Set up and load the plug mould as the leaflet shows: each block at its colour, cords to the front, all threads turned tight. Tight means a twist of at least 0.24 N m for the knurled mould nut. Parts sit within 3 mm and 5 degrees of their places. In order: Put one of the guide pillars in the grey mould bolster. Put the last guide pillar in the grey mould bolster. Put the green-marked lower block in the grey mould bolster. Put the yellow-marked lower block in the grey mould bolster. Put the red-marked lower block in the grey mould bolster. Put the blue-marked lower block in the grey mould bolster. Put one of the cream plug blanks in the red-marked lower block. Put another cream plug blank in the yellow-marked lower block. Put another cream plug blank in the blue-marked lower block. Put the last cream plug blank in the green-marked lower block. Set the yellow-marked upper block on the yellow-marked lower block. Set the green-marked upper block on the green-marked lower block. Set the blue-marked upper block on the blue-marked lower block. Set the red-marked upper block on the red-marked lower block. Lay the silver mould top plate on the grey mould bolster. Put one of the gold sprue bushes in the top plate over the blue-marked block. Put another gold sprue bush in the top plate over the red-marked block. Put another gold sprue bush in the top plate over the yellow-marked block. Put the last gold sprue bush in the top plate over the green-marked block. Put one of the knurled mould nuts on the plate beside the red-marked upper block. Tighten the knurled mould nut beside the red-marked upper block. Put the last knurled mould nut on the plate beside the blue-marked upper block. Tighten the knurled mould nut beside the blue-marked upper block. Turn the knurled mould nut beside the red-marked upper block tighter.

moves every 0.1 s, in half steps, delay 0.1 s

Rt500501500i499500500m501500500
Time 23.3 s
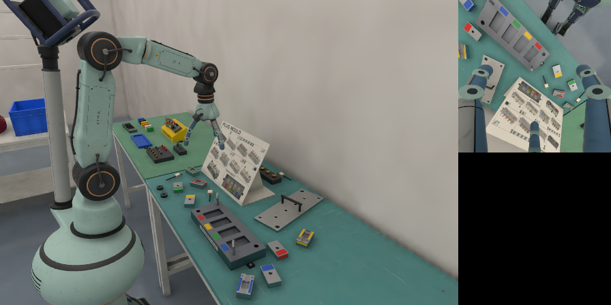C523 R479603526500600500434499575142t500418647i571541647m429541647e410517478

R505500505500502500500t500512500i490494500m510494500
R513500515500506500500
R530500534500512500500t500511499i491495499m509495499
R547502554500518500500t500507499i491495499m509495499
R559502566500522500500t500506500i490495500m510495500
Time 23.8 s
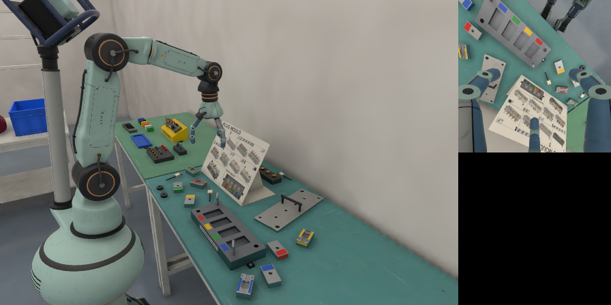C523 R483603531499600500440500580122t500431647i560534647m440534647e414518480

R564502571500524500500t500505500i490494500m510494500
R565502574500526498500t500506500i489494500m511494500
R565500574500526498500t500507500i490494500m510494500
R565500576502526498500t500508500i490494500m510494500
R567502576502526498500t500508500i490494500m510494500
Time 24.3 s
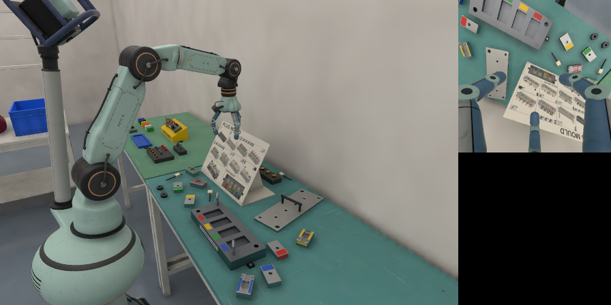C523 R501603551499600499460500592092t500441646i544526647m456526647e432528496

R564502571502524498500t500508500i490494500m510494500
R562502569500524498500t500509500i490494500m510494500
R548502556500520498500t500510500i490494500m510494500
R532502537502512498500t500512500i490494500m510494500
R517498517502506498500t500512500i489494500m511494500
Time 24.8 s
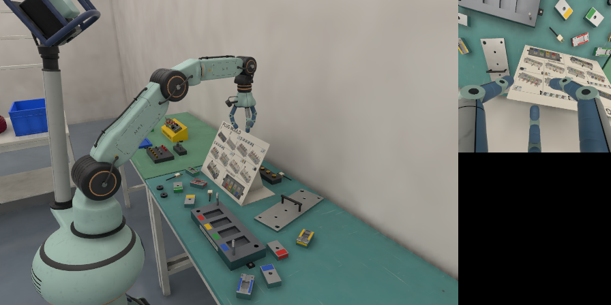C523 R516604569500600499480501598061t500455647i530517647m470517647e450547512

R507498505t500512500i491495500m506496500
Rt500512500i495497500m505497500
Rt500512500i497498500m503498500
Rt500503499i494496498m506496498
Rt500501500i499499500m501499500
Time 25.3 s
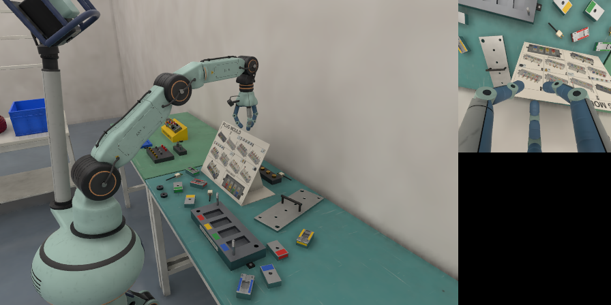C523 R518604570500600500482500598034t500473647i520512647m479512647e452551514

Rt500504499i495497498m505497498 B501501499
Rt500514496i487493494m514493494 B504504497
Rt500502500i501501500m500501500 B509510493
Rt500499501i505503502m495503502 B515516489
B521522485
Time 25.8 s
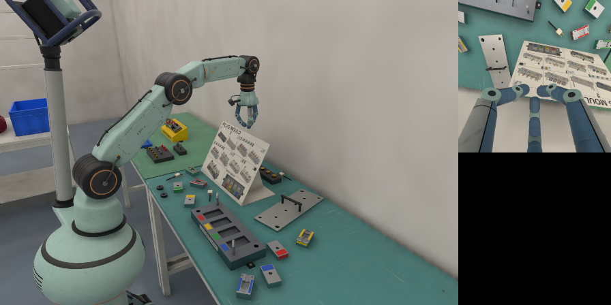C523 R519603572500600500483500599017t500480645i513507644m487508644e453551516

B525526482
B528529479
R500502502 B531532477
B533534476
B534535475
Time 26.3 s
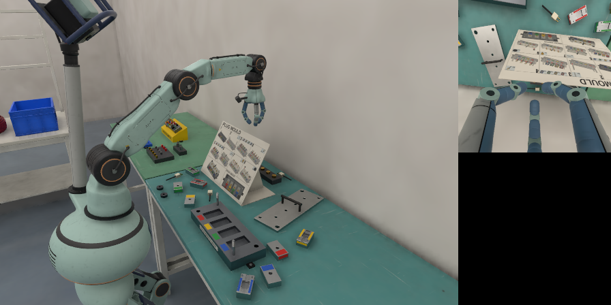C523 R528603584500600500491500600030t500477646i519511646m480512646e457551532

B533533476
B532532477
B529530478
B526527480
B522523484
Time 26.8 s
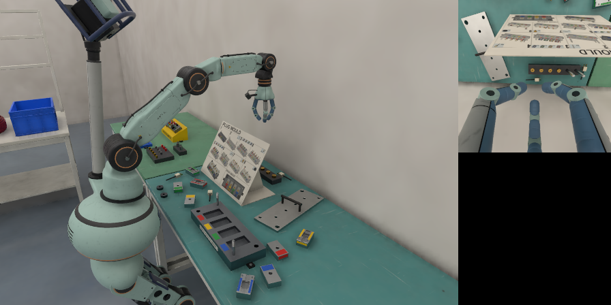C523 R541604598500600500500500600030t500477646i519511646m480512646e465551552

B517518488
B511512491
B506506495
hold
hold
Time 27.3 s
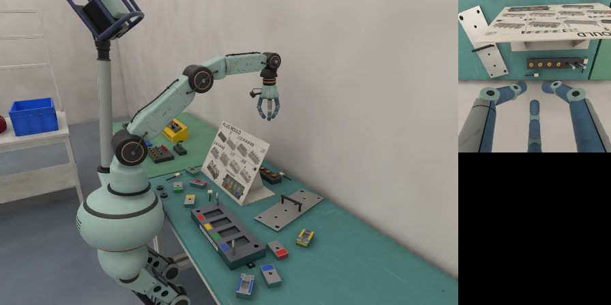C523 R546604603500600500503500600030t500477646i519511646m480512646e469551561

hold
hold
hold
R498490504500504500500
R496484508500510500500
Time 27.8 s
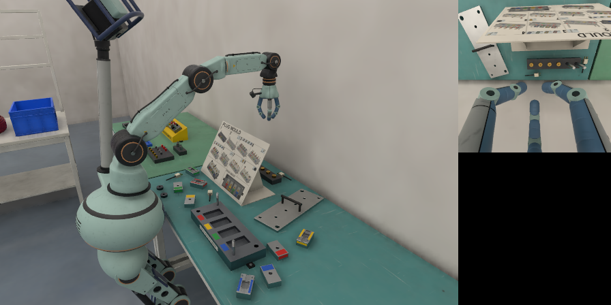C523 R545603602500600500504500600030t500477646i519511646m480512646e469551561

R491500522500524500500
R487524538500540500500
R481552555500554500500
R476574565500566500500
R474586571502574500500
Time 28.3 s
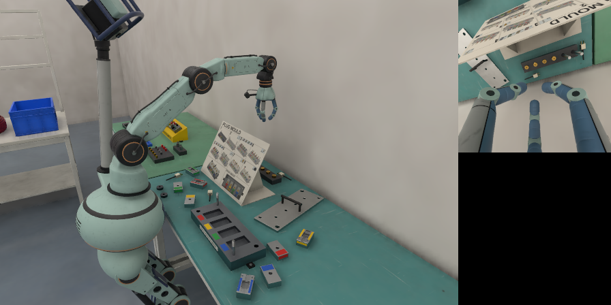C523 R542610612500600500539500592030t500477646i519511646m480512646e469553565

R474588573502576500500
R472590575502578500500
R474588573502578500500
R474588571502578500500
R474588571500574498500
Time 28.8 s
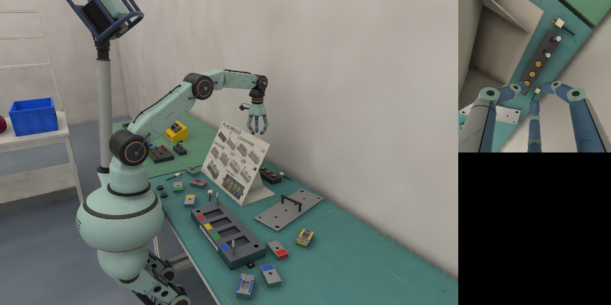C523 R534634632500600500591500542030t500477646i519511646m480512646e468562576

R478580561500562498500
R481574549502550500500
R491556528502530500500
R498536510502512500500
R500518502502504498500
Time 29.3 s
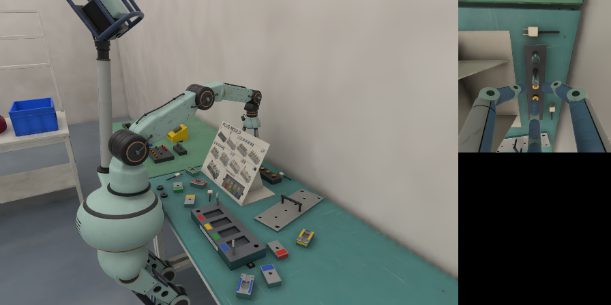C523 R529654645500600499600500498030t500477646i519511646m480512646e468575585

hold
R500500500500500500500
hold
hold
hold
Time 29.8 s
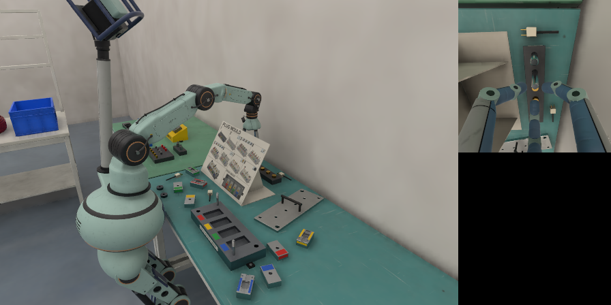C523 R529655645500600500600500497030t500477646i519511646m480512646e468576586

R500510500
R502522498
R502538498
R502548500
R500542500
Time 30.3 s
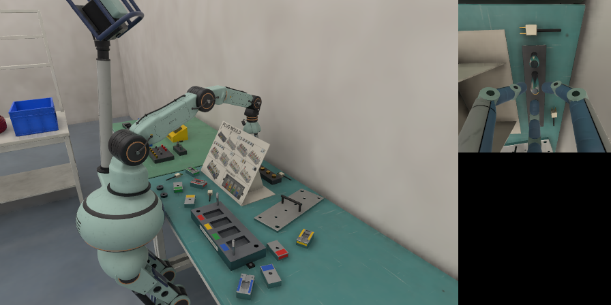C523 R530661645500600500600500497030t500477646i519511646m480512646e469577586

R500526500
R500512500
hold
hold
Rt500504500i496498500m504498500
hold
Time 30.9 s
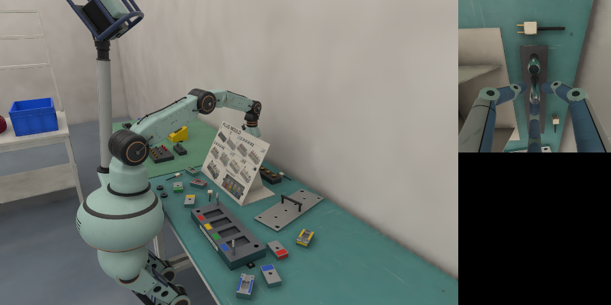C523 R530666645500600500600500497030t500477646i519511647m480512647e470580587

Rt500504500i496498500m504498500
Rt500504500i496497500m504497500
Rt500504500i496497500m504497500
Rt500504500i496497500m504497500
Rt500504500i495498500m505498500
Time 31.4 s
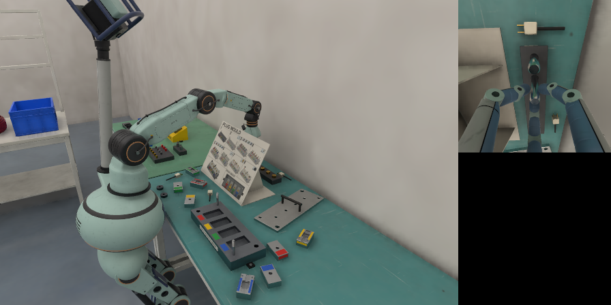C523 R530666645500600500600500497016t500484646i514508647m486508647e470580587

Rt500504500i497499500m501500500
Rt500501500i498499499m502499499
Rt500507496i488493493m512493493
Rt500515491i479488485m522487485
Rt500517490i477487484m524487484
hold
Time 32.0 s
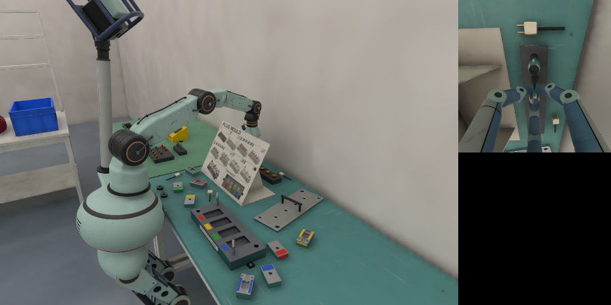C523 R530666645500600500600500497011t500487646i511506646m488506646e470580587

Ri477488484m523487484
Rt500516491m523487484
Ri476488483m524487483
Rt500517490
Ri475488482m525486482
Rt500518490
R500490500i474487481
R500476500
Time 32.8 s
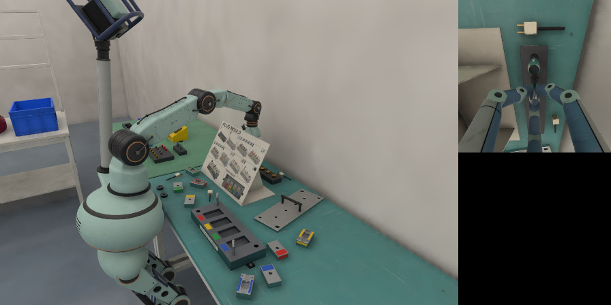C523 R530666645500600500600500497009t500487645i511505646m488506646e470580587

R500458498
R502440496
R509442478
R521462447
R530476419
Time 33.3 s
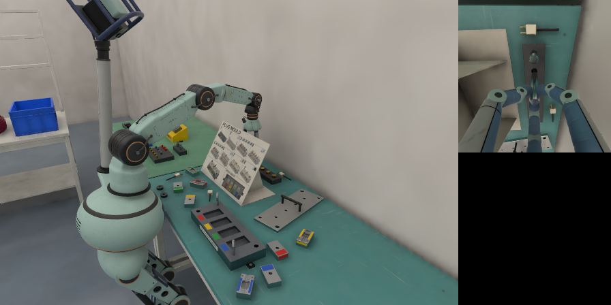C523 R531655643500600500600500497009t500487645i511505646m488506646e469574584

R539478397
R543478387
R543478385
R543480385
R543480385
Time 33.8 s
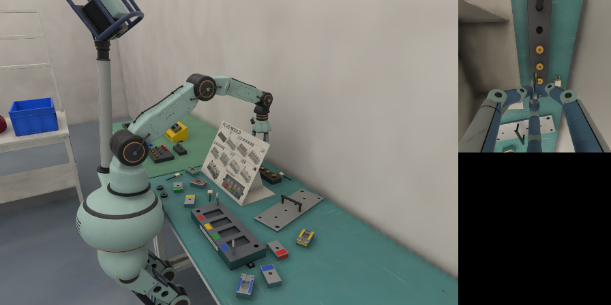C523 R541649615500600500600500497009t500487645i511505646m488506646e472561569

R545478385
R545478387
R543478387i474488481m526486481
R543480385
R537482391
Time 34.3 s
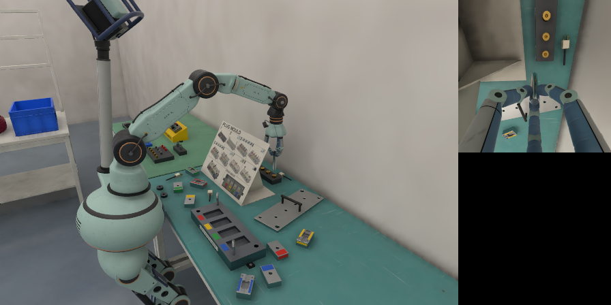C523 R554643584500600500600500497009t500488645i511505646m488506646e476555554

R525486405
R503494408
R475504401
R459510393
R451512387
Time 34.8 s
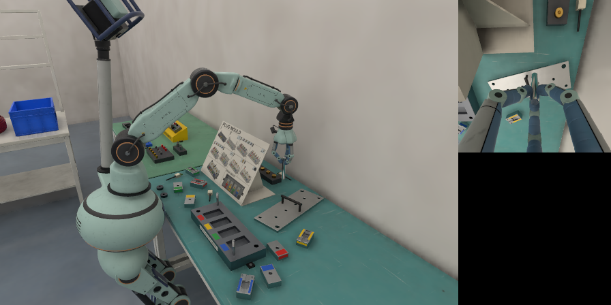C523 R557641556500600500600500497009t500488645i511506646m488507646e476550541

R451512389
R451512387498500502500
R451514385
R451514385
R451512385
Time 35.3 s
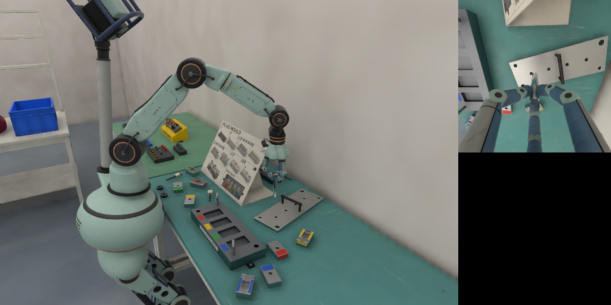C523 R544645524500600500600500497009t500488645i511506646m488507646e468540529

R451512385
R451514385
R453514385i473489482m526485481
R453512387
R451512385
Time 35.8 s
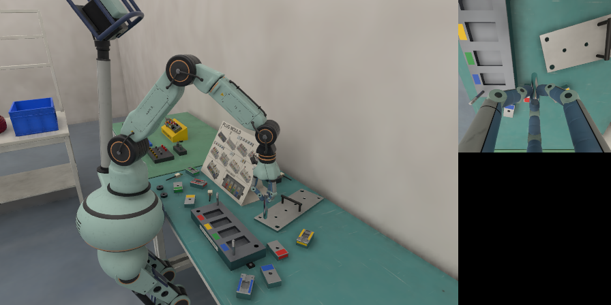C523 R529650489500600500600500497009t500488645i511506646m488506646e462536513

R457514401
R468516423
R479520451
R491528478
R498524496
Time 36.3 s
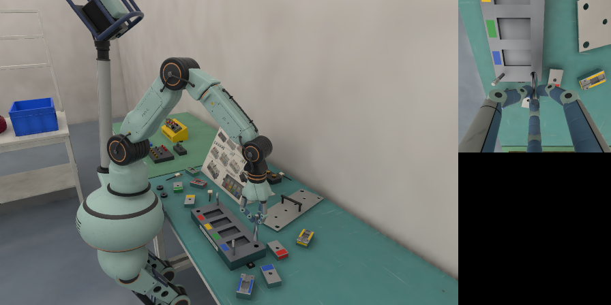C523 R520654468500600500600500497009t500488645i511506646m488506646e462538505

R500512502
hold
hold
hold
hold
R500500502496500496500
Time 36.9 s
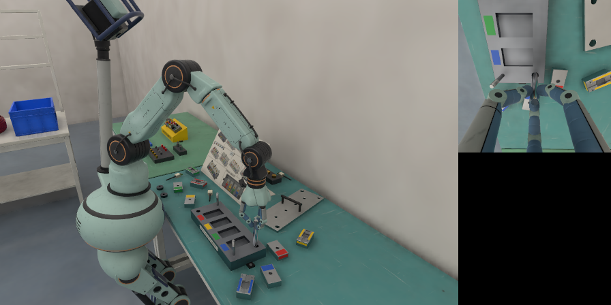C523 R520657468500600500600500497009t500488645i511506646m488506646e463539504

R500502506486500492500
R500504508484500490500
R500506506490500494500
R500508502
R500510500
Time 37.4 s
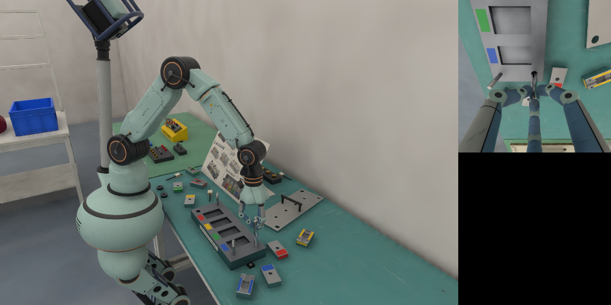C523 R520658469505599491600494497009t500488645i511506646m488506646e462537507

R500510500
R500510500
R500508500
R500508500
R500510498
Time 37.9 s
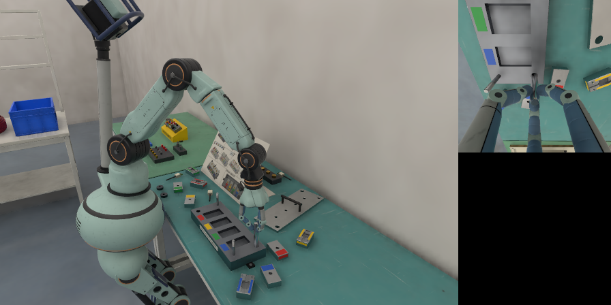C523 R520661469505599491600495497009t500488645i511506646m488506646e463538507

R500510500
R500510500
R500512500
R500514500
R500512502
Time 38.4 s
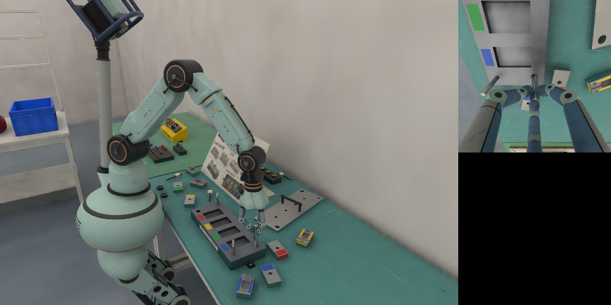C523 R520663469505599490600495497009t500488645i510506646m488506646e464540506

R500512502
R500512502i475488482m527487480
R500498500
hold
hold
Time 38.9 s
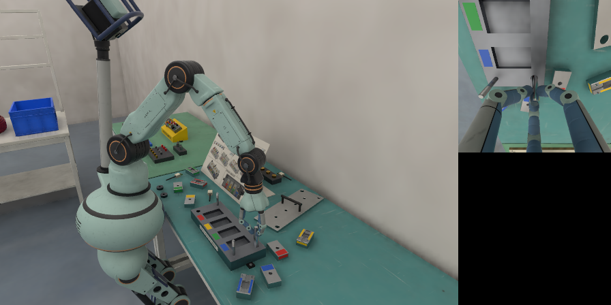C523 R520665469505599490600495497009t500488645i510506646m487506646e465540506

hold
hold
hold
R500486502
R498472502
R498464500i476488483m529487480
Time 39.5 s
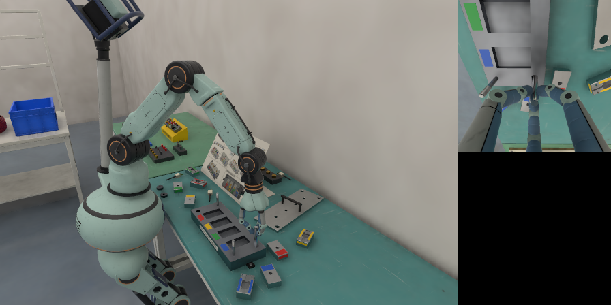C523 R521664469505599491600495497009t500488645i510506646m487506646e464540506

R498468500
R502482500
R502494500
hold
hold
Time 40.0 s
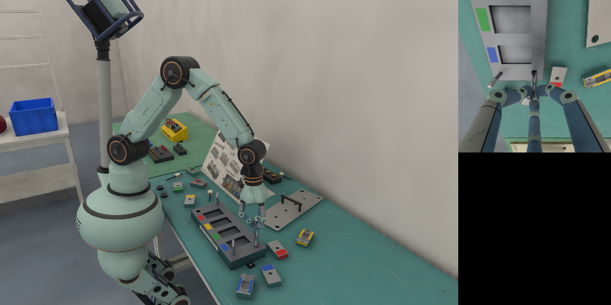C523 R521658469505599490600495497009t500488645i510506646m488507646e461537507

hold
R498500500
R498502500496500498500
R498504502
R498508502498500498500
R500510500
R500510500
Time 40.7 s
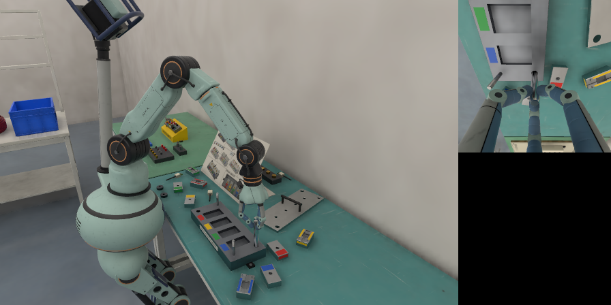C523 R520659469506599488600493497009t500488645i510506646m488507646e461537508

R500510500
R500510500
R500510500
R500510500
R500510500
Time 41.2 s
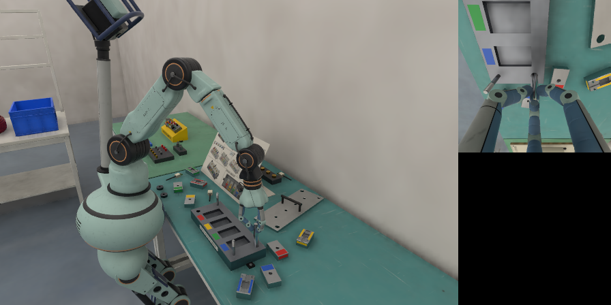C523 R520662469506599489600493497009t500488645i510506646m488507646e463538507

R500512500
R500514500
R500500500
hold
Rt499517490m529487478
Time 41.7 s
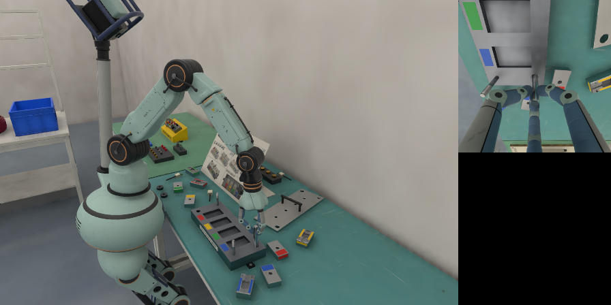C523 R520664469506599489600493497009t500488645i510506646m487507647e464539507

hold
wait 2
R500494502
R500484502
R500474502
R498468500
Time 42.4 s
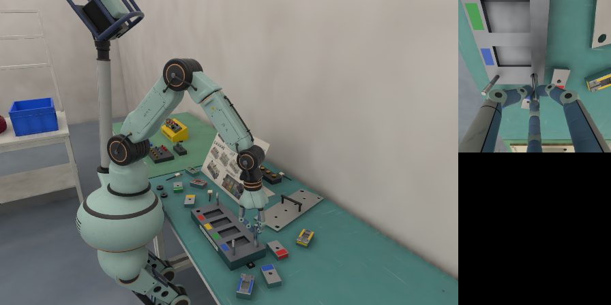C523 R521662469506599489600493497009t500488645i510506646m488507646e463539507

R498474500
R500484500
hold
hold
hold
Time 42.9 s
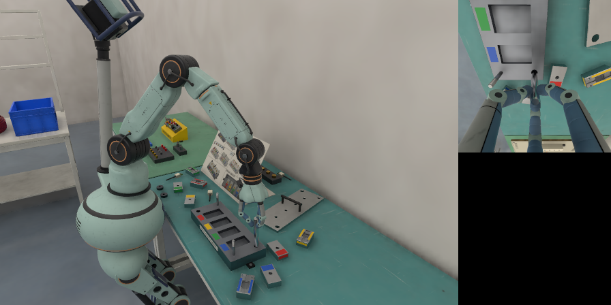C523 R520657469507599488600493497009t500488645i512506646m489508646e460536508

hold
R500500498t499517490i473490483m526485480
R498502498502500500500
R498506498
R500508500502500500500
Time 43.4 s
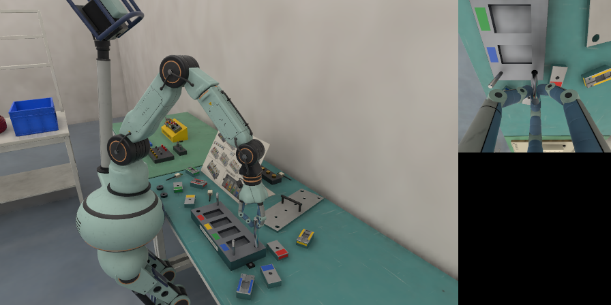C523 R520658469507599489600493497009t500488645i512505646m490508645e461536508

R500510500
R500514500m525484480
R500498500
Rt499516491i472491482m524483481
hold
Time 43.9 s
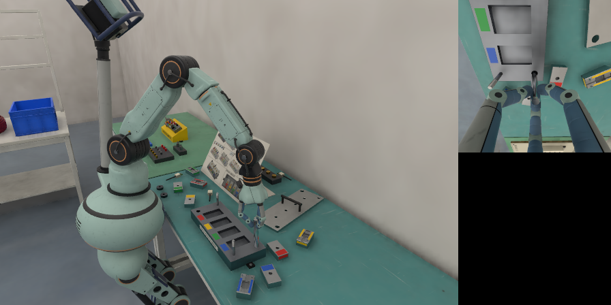C523 R520658469507599490600493497009t500488645i512506646m490508645e461536508

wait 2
R500500500
hold
R498502502
hold
R500504502
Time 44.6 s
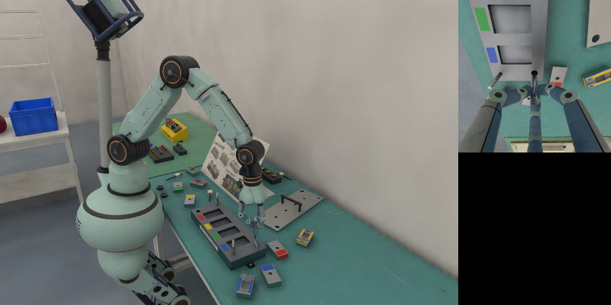C523 R520658469507599490600493497009t500488645i512506646m490508645e461536507

R502502500
R504502498
R502504496i471491481
R500504496m524483482
R498502496
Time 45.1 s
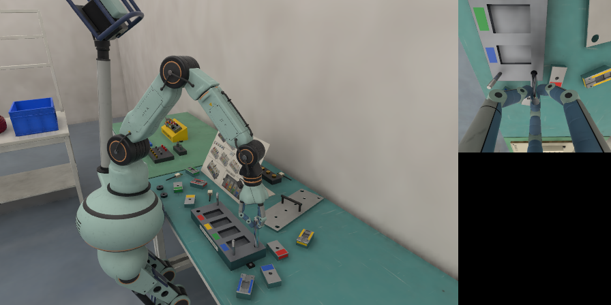C523 R520658469507599490600493497009t500488645i512506646m490508645e461537507

hold
R498504500
R496504502
R498504502
R500504502
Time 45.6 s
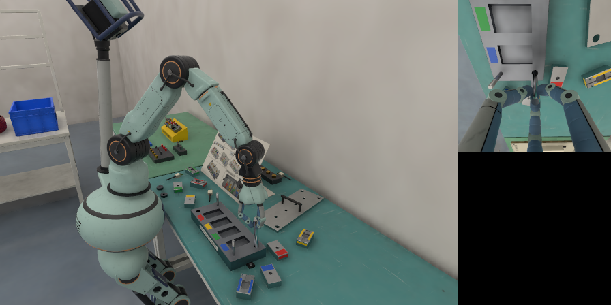C523 R520658469507599490600493497009t500488645i511506646m489507645e461536507

R502504502
Ri471491481m523482481
R500504498
hold
hold
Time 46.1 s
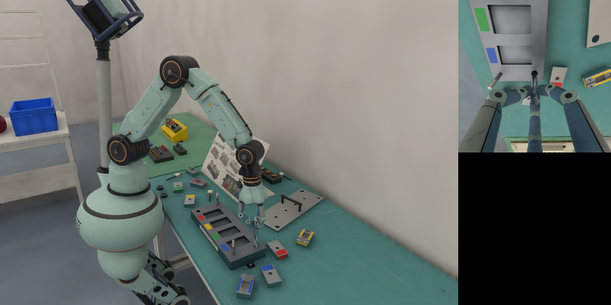C523 R520658469507599490600493497009t500488645i511506646m489507645e461536507

hold
hold
hold
R500502500
R500502498
